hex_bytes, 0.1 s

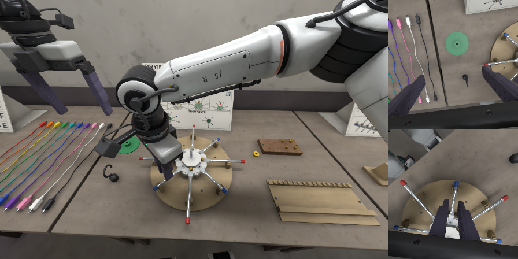R -84 354 194, 0 100 0, -68 0 73, 19. L -321 217 316, 0 100 0, 100 0 -4, 128. Base. Camera 1225, 0 68 73, 100 0 0

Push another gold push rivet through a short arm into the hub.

7927867E37FF7FE7BCDA2800800800800800800000800800800
